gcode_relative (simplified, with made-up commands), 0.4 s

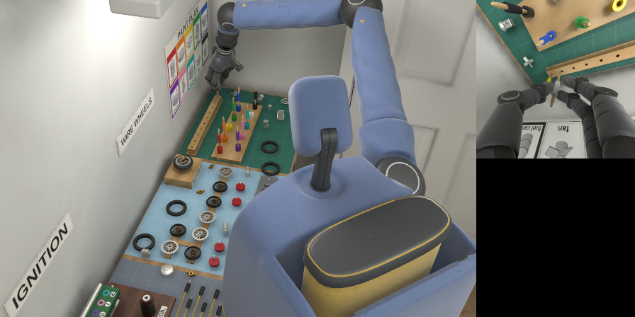R 997 -238 124, 34 -3 -94, -35 93 -16, 9, tips 0 -15 176, 15 21 178, -15 12 177. Base. Camera -552 519 1249, 66 -36 -66, -47 -88 1

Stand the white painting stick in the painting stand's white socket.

G91 G1 X-47.1 Y-25.3 Z12.5 A0.3 B0.0 C14.6 S0.0
